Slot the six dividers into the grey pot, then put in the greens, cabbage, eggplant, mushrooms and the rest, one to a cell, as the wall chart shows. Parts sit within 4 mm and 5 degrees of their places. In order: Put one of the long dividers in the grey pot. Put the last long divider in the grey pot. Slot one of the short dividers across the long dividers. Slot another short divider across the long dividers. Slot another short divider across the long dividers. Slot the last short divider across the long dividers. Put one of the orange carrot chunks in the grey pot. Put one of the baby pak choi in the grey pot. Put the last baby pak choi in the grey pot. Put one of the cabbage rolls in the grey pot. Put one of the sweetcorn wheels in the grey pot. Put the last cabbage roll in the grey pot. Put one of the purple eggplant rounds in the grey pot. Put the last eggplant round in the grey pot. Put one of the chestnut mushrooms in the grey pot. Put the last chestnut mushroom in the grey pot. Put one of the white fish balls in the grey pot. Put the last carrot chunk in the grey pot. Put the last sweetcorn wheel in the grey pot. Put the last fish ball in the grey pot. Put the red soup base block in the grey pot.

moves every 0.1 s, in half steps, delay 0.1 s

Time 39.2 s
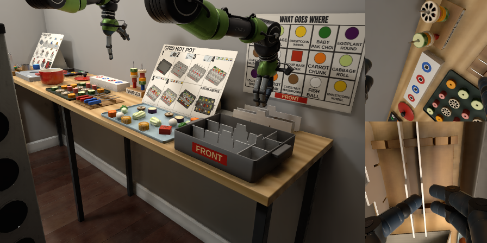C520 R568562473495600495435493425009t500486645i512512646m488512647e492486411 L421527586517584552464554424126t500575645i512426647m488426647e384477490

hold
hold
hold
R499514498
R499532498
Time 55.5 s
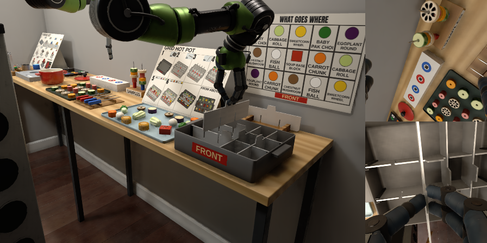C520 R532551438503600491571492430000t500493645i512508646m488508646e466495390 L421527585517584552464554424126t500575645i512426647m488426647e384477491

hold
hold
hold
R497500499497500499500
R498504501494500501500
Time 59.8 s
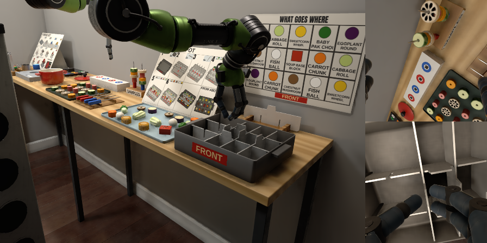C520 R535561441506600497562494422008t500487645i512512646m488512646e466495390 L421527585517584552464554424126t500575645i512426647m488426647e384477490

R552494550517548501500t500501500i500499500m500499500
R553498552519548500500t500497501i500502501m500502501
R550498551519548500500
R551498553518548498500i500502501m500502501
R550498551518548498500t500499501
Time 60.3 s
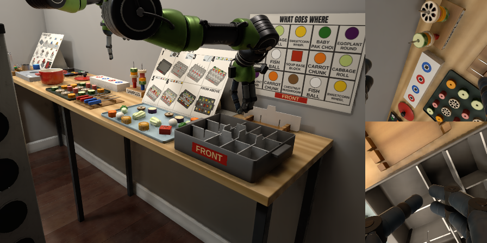C520 R545561451505600506537503407008t500487645i512512646m488512646e471494392 L421527586517584552464554424126t500575645i512426647m488426647e384477490

R551498553518546498500
R551498553519546500500
R551498553519546500500
R551498553518548498500
R550498551518548498500
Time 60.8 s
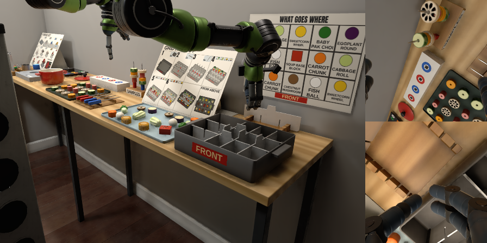C520 R555561462508599515506515401009t500486646i512513647m488513647e476493395 L421527586517584552464554424126t500575645i512426647m488426647e384477490

R550498551518548498500
R550498551520548497500
R550498551520548497500
R550498551519548500500
R551498553519548500500
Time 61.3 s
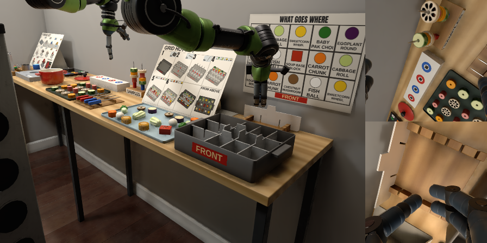C520 R566561472515596523474526407009t500486646i512513647m488512647e480492399 L421527586517584552464554424126t500575645i512426647m488426647e384477490

R550498554518548498500
R550498554518548498500
R546498552518544498500
R540504541515538498500
R529510532511528498500
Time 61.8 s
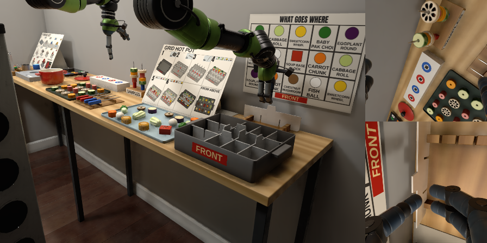C520 R576561483523593528446536424009t500486646i512513647m488512647e486489405 L421527586517584552464554424126t500575645i512426647m488426647e384477490

R518510517506518499500
R508504509
hold
hold
hold
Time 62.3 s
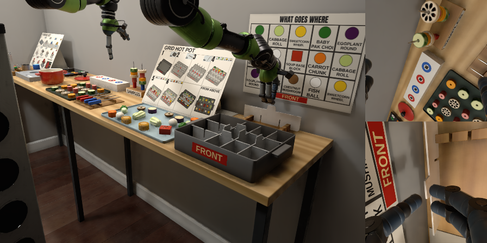C520 R579562486526592529439539431009t500486646i512513647m488512647e489487409 L421527586517584552464554424126t500575645i512426647m488426647e384477490

R506514506
R513530513499500503500
R514542515
R508544509t500505500i500496500m500496500
R504534502498500501500i500495500m500495500
R499520498t500506500i500495500m500495500
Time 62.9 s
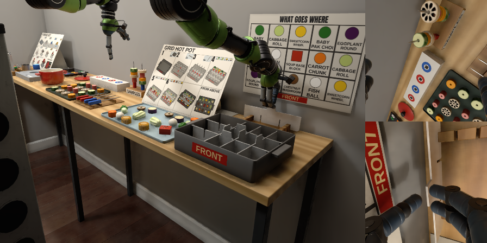C520 R581568489525592529438538431008t500487646i512512647m488512647e495484413 L421527586517584552464554424126t500575645i512426647m488426647e384477490

Rt500501500i500498500m500495500
Rt500504498i500498499m500498499
Rt500509495i500495497m500495497
Rt500514493i500492496m500493496
Ri500491496m500492496
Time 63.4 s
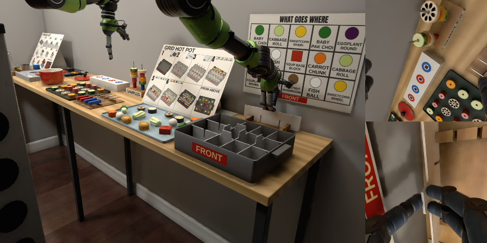C520 R581571489525593528438538431001t500490646i512508646m488508646e497483415 L421527585517584552464554424126t500575645i512426647m488426647e384477490

hold
hold
R495496496494500506500
R494496494487500510500
R491496494480500517500
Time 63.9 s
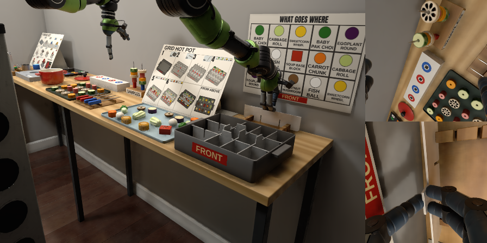C520 R581571489524593528438537431000t500491645i512508646m488508646e497483415 L421527586517584552464554424126t500575645i512426647m488426647e384477490

R489496490472500524500
R488494488468502529500
R488494484468502529500
R489478486474502523500
R493456488482502513500
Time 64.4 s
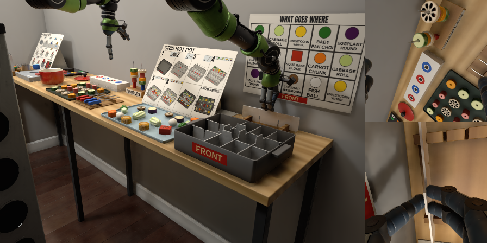C520 R579571487509599511434515426000t500492644i512508646m488508646e502478420 L421527586517584552464554424126t500575645i512426647m488426647e384477490

R495422491
R492392491
R482384485498494501500
R466398476498480501500
R453430466497466499500
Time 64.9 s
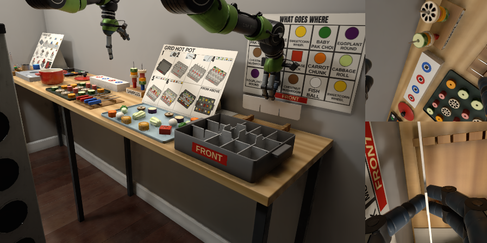C520 R578557485504600504434505425000t500493644i512508646m488508646e498481417 L421527585517584552464554424126t500575645i512426647m488426647e384477490

R443462460497456499500t500509496i500491496m500491496
R438484456497452499500
R435494455497450499500
R435498455497448499500
R435498455496448500500
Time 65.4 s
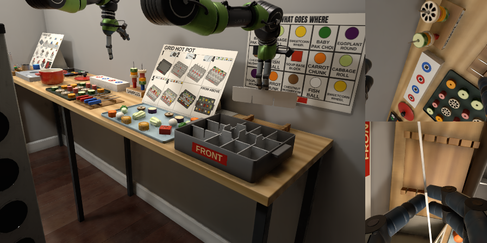C520 R568548478504600503456504410000t500493644i512508646m488508646e488488408 L421527586517584552464554424126t500575645i512426647m488426647e384477490

R433498456496448500500
R432500455496450500500
R432500455496450500500
R434500454496448500500
R435498455496448500500
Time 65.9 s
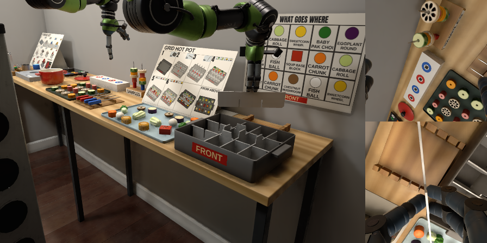C520 R555549469504600501489502401000t500493644i512508646m488508646e480492401 L421527586517584552464554424126t500575645i512426647m488426647e384477490

R435500455494448501500
R434500454493450500500
R435500455493450500500
R434500454493450500500
R432500455494448501500
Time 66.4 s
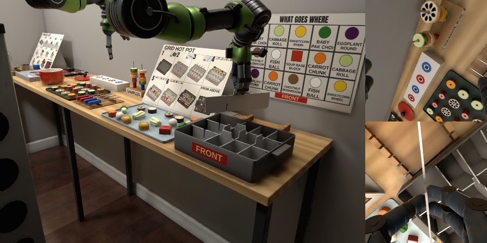C520 R542549460504600499524498403000t500493644i512508646m488508646e472494395 L421527586517584552464554424126t500575645i512426647m488426647e384477490

R432498455494448501500
R432500455494448501500
R435500455494450501500
R436502457492450502500
R446508462490458506500
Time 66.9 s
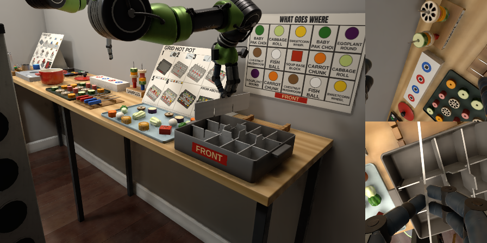C520 R529549452505600496556494418000t500493644i512508646m488508646e465495390 L421527586517584552464554424126t500575645i512426647m488426647e384477490

R465516477487470510500
R481520488487484510500
R495514496491494508500i500490496m500490496
R499506498
hold
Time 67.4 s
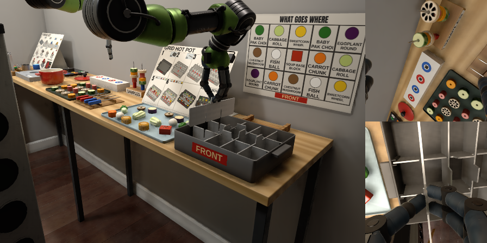C520 R522552447502599490572492431000t500493644i512508646m488508646e464495390 L421527586517584552464554424126t500575645i512426647m488426647e384477491

hold
hold
R499502498502500503500
R499506498501502506500
R500514500
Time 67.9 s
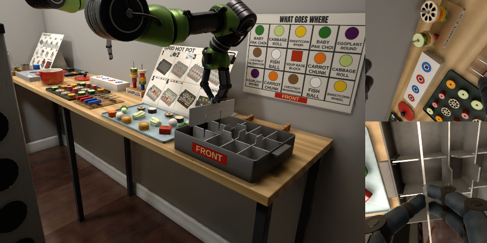C520 R522552447501599489572492431000t500493644i512508646m488508646e464495390 L421527585517584552464554424126t500575645i512426647m488426647e384477490

R500520500499500506500
R504520502499500503500t500508497i500490495
R505516504
R504512502503500498500
R499514498506500494500
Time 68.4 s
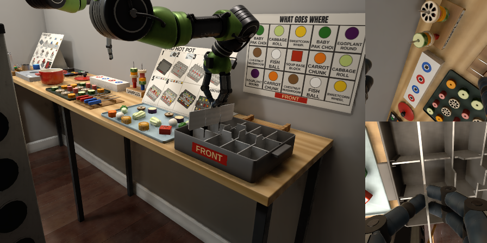C520 R523556447497599489572494431000t500492645i512508646m488508646e466495391 L421527586517584552464554424126t500575645i512426647m488426647e384477490

R495518496506500494500
R495522496506500494500
R494528494506500494500
R492532491509500492500
R492536491
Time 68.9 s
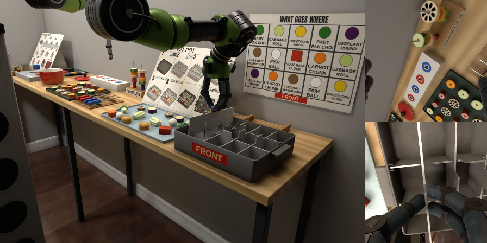C520 R523560447500600492572494430000t500492645i512508646m488508646e464495390 L421527585517584552464554424126t500575645i512426647m488426647e384477490

R493540493506500494500
R495540496
R498540497
R499532498
R499524498
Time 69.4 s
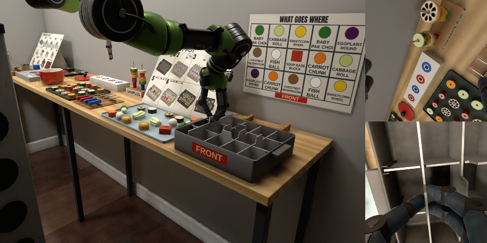C520 R522568446504600496571494430000t500492645i512508646m488508646e462495388 L421527586517584552464554424126t500575645i512426647m488426647e384477491

R499514498
hold
hold
hold
hold
hold
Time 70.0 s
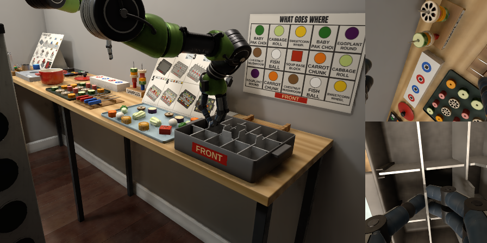C520 R522571446504600496571494430000t500492645i512508646m488508646e463495389 L421527586517584552464554424126t500575645i512426647m488426647e384477490

Rt500504499i500495498m500495498
Rt500499500i500499500m500499500
Rt500498500i500502500m500502500
Rt500497500i500503500m500503500
Rt500497500i500504500m500504500
R499500498t500497500i500504500m500504500
Rt500497500
Rt500497500i500502500m500502500
Ri500502500m500502500
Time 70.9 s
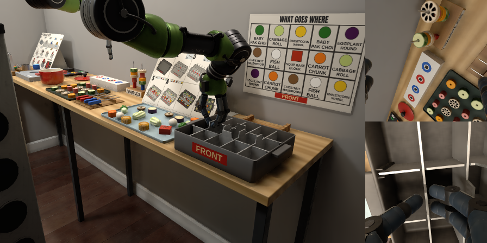C520 R522571446504600496571494430009t500487645i512513646m488513646e463495389 L421527586517584552464554424126t500575645i512426647m488426647e384477491

hold
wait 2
R498472504
R494446513501502502500t500495500i500505500m500505500
R484440547504510502500t500486500i500513500m500513500
R474454584505518504500t500485500i500515500m500515500
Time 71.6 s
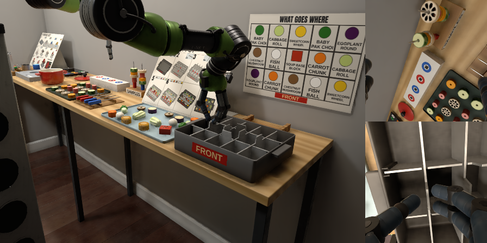C520 R521567448504600496571495430017t500483645i512516646m488516646e462495388 L421527586517584552464554424126t500575645i512426647m488426647e384477490

R467474614506524506500
R464488628506528506500
R462496633507530503500
R462502633506532501500
R464518625504532500500
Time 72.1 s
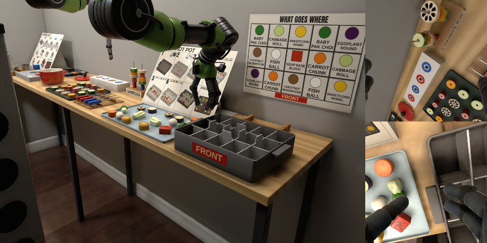C520 R515563470500600498558498419043t500469645i512530646m488530646e466494393 L421527586517584552464554424126t500575645i512426647m488426647e384477491

R467538610503530501500
R475556574503522501500
R486562542503514501500
R494548513
R498528501
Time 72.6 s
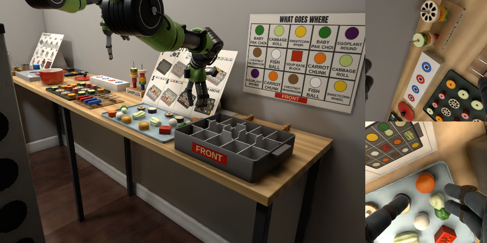C520 R510571488500600499544499410044t500469645i512530646m488530646e471493402 L421527586517584552464554424126t500575645i512426647m488426647e384477490

hold
hold
hold
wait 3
R502498499
hold
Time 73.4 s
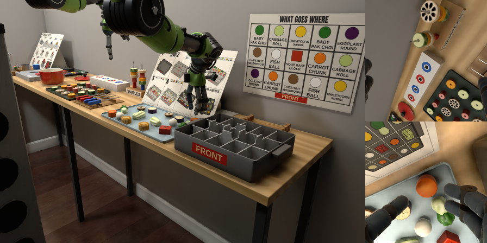C520 R510573488500600500544500410044t500469645i512530646m488530646e471493403 L421527586517584552464554424126t500575645i512426647m488426647e384477490

hold
R502520499
R502538499
R501552497
R499550498t500503500i500496500m500496500
R499538498t500504500m500495500
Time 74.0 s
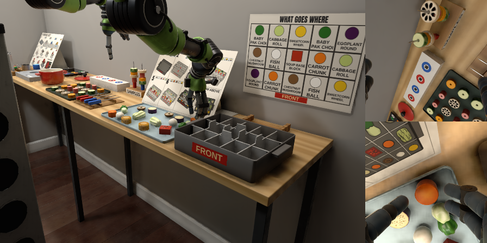C520 R510580488500600500544500410043t500470645i512530646m488530646e473492405 L421527586517584552464554424126t500575645i512426647m488426647e384477490

R499524498i500496500
Rt500504500i500496500m500495500
Rt500504500i500496500m500495500
R499500498t500504500i500496500
Rt500504500i500496500m500496500
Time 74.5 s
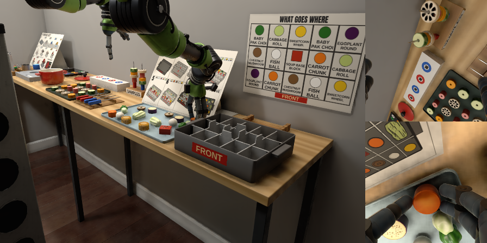C520 R511583488500600500544500410031t500475645i512524646m488523646e474492407 L421527586517584552464554424126t500575645i512426647m488426647e384477490

Rt500499500i500496500m500501500
Ri500496500
R499484498i500499500
R499454498t500504499m500497499
R501418497500504500500t500506499i500498499m500495499
R502388496500510500500t500504500i500499500m500497500
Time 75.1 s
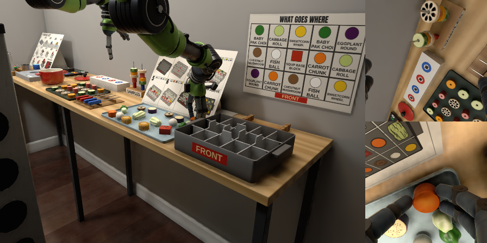C520 R511581488500600500544500410030t500475645i512520646m488523646e473492406 L421527586517584552464554424126t500575645i512426647m488426647e384477490

R511388477500522500500m500497500
R527412448500534500500t500503499i500498499m500496499
R542446416498544501500t500504499
R554472397500550500500i500497499m500495499
R560488388500552500500t500505498
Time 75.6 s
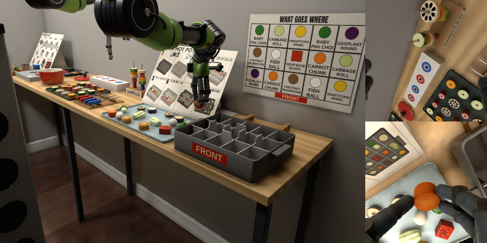C520 R514563482500600500530500404027t500477645i512520646m488522647e467494397 L421527586517584552464554424126t500575645i512426647m488426647e384477490

R560496388500552500500i500497499m500494498
R559498389499552498500
R557500390497552499500t500505499i500496499
R554500394497552499500
R554500397499552498500
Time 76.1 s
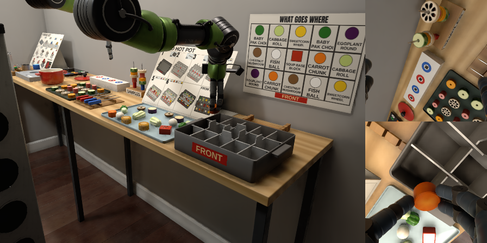C520 R526562460500600501495501400027t500477645i512520646m488522646e460495387 L421527586517584552464554424126t500575645i512426647m488426647e384477490

R552498402499552498500
R551500403499552498500
R550498406499552498500
R548500407499552498500
R547500408499550498500
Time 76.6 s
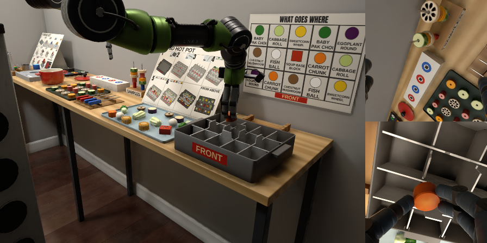C520 R536562441500600501460500408027t500477645i512520646m488522646e454495384 L421527586517584552464554424126t500575645i512426647m488426647e384477491

R548500410499550498500
R541510421497544499500
R528530443497532499500
R517538466498518501500
R507532484500508500500
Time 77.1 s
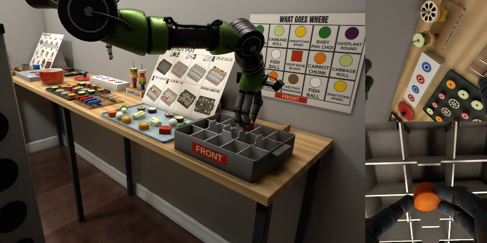C520 R545563425500600500433500426026t500477645i512520646m488521646e452495384 L421527586517584552464554424126t500575645i512426647m488426647e384477491

hold
Rm500497500
Rt500502500i500499500
hold
R496500498t500503499i500498500
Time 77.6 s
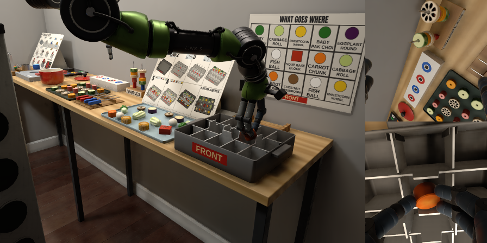C520 R546567423500600500431500428023t500479645i512519646m488520646e453495385 L421527586517584552464554424126t500575645i512426647m488426647e384477491

R493508500
R489516502m500496499
R489520502
R493520500t500502500m500497499
R496514500t500501500i500499500m500499500
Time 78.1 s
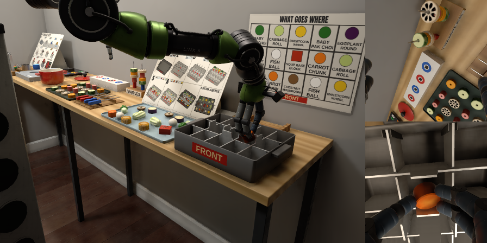C520 R545569423500600500431500428023t500479645i512519646m488519646e453495385 L421527586517584552464554424126t500575645i512426647m488426647e384477491

Rt500499500i500501500m500501500
Rt500498500i500503500m500503500
Rt500496500i500504500m500504500
Ri500504500m500505500
Ri500504500
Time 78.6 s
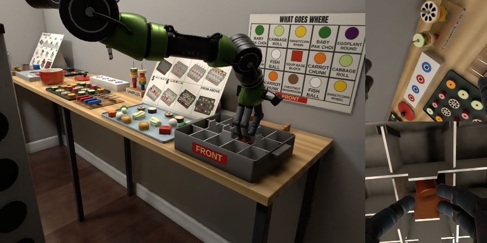C520 R545571424500600500431500428027t500477645i512521646m488522646e453495385 L421527586517584552464554424126t500575645i512426647m488426647e384477491

hold
Rt500499500
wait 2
R499478498
R499460498
R499448498
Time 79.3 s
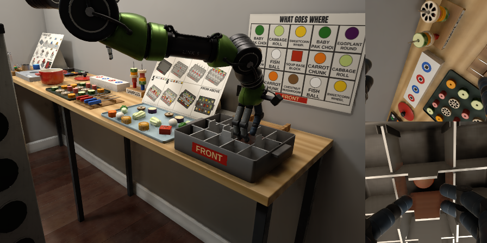C520 R545571424500600500431500428034t500474645i512525646m488525647e453495385 L421527586517584552464554424126t500575645i512426647m488426647e384477491

R499450498
R499464498
R499478498
hold
hold
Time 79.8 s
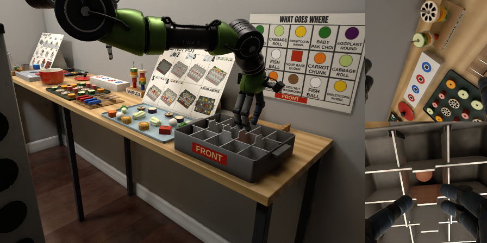C520 R545563424500600500431500428034t500474645i512525646m488525647e451494384 L421527586517584552464554424126t500575645i512426647m488426647e384477491

hold
hold
B499496500
B495484500
B490470500
B488462500
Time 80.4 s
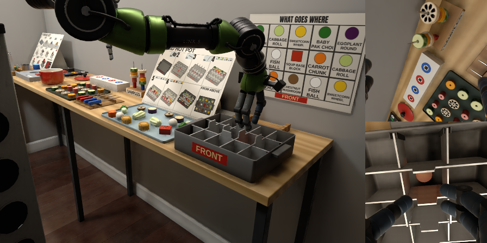C520 R546562423500600500431500428034t500474645i512525646m488525647e453494382 L422528585517584551464554424126t500575645i512426647m488426647e386477489

B489464500
B492475500
hold
hold
hold
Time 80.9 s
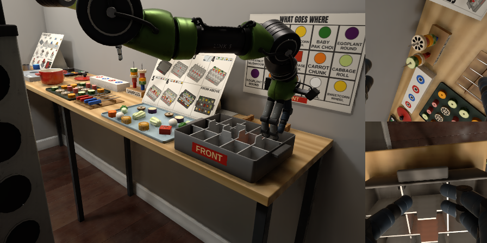C520 R559563409499600501431500428034t500474645i512525646m488525647e464494371 L436526571516584552463554424126t500575645i512426647m488426647e397477478

hold
hold
hold
hold
hold
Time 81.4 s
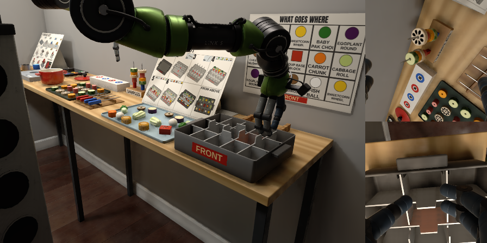C520 R556562412500600500431500428034t500474645i512525646m488525647e463494372 L432528574517584551464554424126t500575645i512426647m488426647e396477478

hold
hold
hold
hold
hold
